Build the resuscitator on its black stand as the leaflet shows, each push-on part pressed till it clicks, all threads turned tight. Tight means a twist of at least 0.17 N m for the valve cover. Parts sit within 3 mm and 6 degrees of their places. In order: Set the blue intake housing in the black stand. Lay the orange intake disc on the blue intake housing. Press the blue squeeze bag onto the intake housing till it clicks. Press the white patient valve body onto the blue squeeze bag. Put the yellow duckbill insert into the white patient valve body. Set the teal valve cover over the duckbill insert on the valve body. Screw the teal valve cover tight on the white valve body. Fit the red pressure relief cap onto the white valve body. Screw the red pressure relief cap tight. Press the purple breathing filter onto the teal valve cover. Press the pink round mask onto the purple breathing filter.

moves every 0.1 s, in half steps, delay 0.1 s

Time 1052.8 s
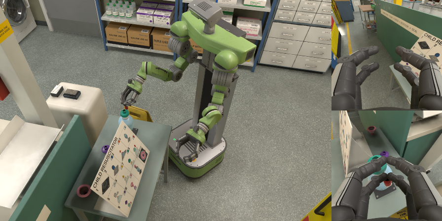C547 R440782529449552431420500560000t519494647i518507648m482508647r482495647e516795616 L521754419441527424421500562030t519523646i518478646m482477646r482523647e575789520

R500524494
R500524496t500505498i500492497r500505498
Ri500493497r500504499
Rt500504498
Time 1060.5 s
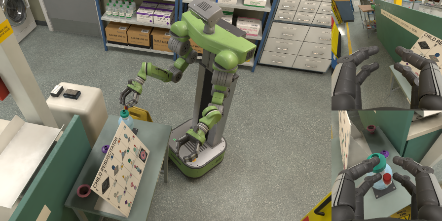C547 R440782529449552432420500560021t519481646i518518647m482518646r482483647e515796615 L520754419441527424421500562030t519523646i518478646m482477646r482523647e575789520

Rt500504500i500494500m500496500r500505500
Rt500504500i500494500m500496500r500505500
R502500502t500504500i500494500m500495500r500505500
Rt500504500i500494500r500505500
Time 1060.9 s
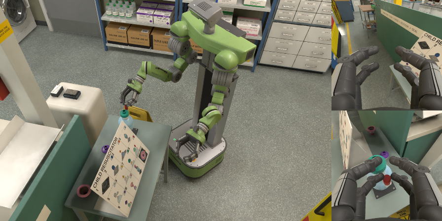C547 R440781529449552432420500560009t519486646i518511647m482514646r482488647e515796615 L520754419441527424421500562030t519523646i518478646m482477646r482523647e575789520

Rt500504500i500494500m500495500r500505500
Rt500504500i500495499m500495500r500505500
Rt500504500m500495500r500505500
R500500502t500504500i500498500m500495500
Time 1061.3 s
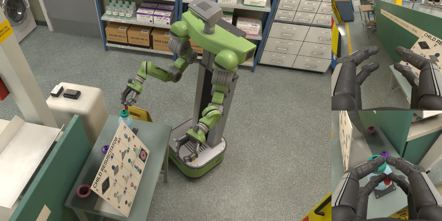C547 R440781529449552432420500560000t519491646i518505647m482509647r482494647e515796615 L520754419441527424421500562030t519523646i518478646m482477646r482523647e575789520

R500506502t500504500m500495500
R500512500t500505500
R500518496t500504499i500492497m500493497r500508497
R500526494t500503498i500493497
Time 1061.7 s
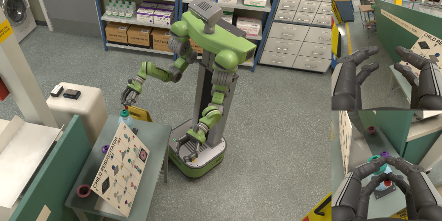C547 R440782529448551431420500560000t519493647i518506648m482508648r482494647e515796616 L521754419441527424421500562030t519523646i518478646m482477646r482523647e575789520

R498534492t500504498m500492497r500507497
R498540492i500493497
R496540492
hold
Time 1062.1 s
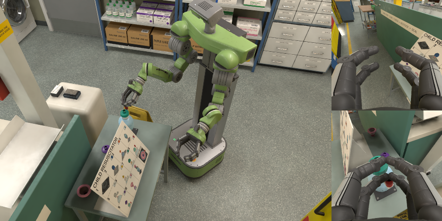C547 R441782528448550431420499560000t519493647i518505647m482510648r482497645e516797616 L521753420440527424421500562030t519523646i518478646m482477646r482523647e575789520

hold
R498540498t500504498i500494497
R500540500r500503499
Rt500503498
Ri500495497
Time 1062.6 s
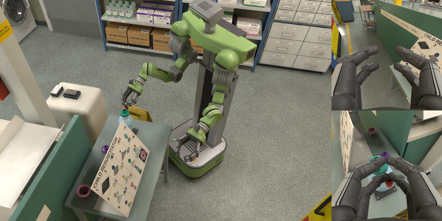C547 R441782529448550431420499560000t519493647i518505647m482510648r482497645e516797616 L521754420440527424421500562030t519523646i518478646m482477646r482523647e575789520

R496538496
hold
R496536496
R494528498i500495498m500491497
R494516500
R494506502e494502494 Le500498500
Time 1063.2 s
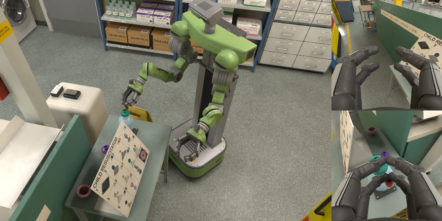C547 R441782529448551431420499560000t519493646i518505647m482509648r482497645e516797616 L521754420440527424421500562030t519523646i518478646m482477646r482523647e575789520

R496498506t500502499r500503499
R498494506r500503499
Rm500493497
R500496502i500496498
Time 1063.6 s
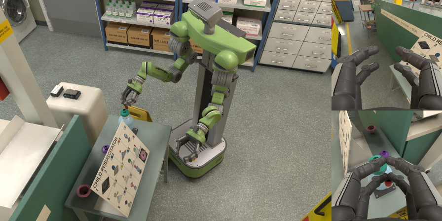C547 R440782530449552432420500560000t519492646i518505647m482508648r482496646e515797615 L520754419441528424421500562030t519523646i518478646m482477646r482523647e575789520

Rr500503498
hold
hold
Rm500494497
